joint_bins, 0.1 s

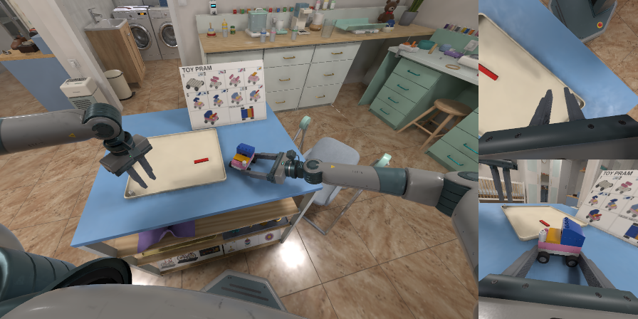R joints 70 35 -104 103 -29 0 -84, 593 68 821, 25 91 -34, 96 -26 0, 95. L joints 91 81 -99 134 -96 84 -52, 400 410 870, 0 0 -100, -96 27 0, 30. Torso joints 657. Base. Head 12 49. Camera 131 17 1379, 64 13 -75, 20 -98 0

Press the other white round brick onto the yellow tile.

128 128 128 128 128 128 128 169 126 137 129 126 128 127 118 59 128 128 128 128 128 128
